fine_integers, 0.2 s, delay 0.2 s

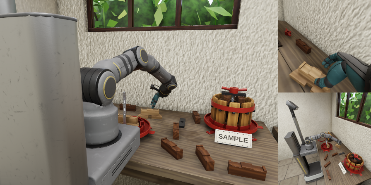R 652 -2 75, -13 39 -91, 95 30 -1, 43, tips 12 12 105, 20 67 106, 6 67 106. Base. Camera -389 -309 444, 90 34 -26, 36 -93 0
65181,-187,7506,-16453,-22378,-3446,4276,1235,1168,10455,1985,6722,10554,573,6685,10577,0,0,0

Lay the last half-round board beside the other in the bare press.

65347,-218,6851,-16397,-22288,-3629,4305,1238,1145,10454,1983,6739,10555,570,6690,10574,6,3,-1
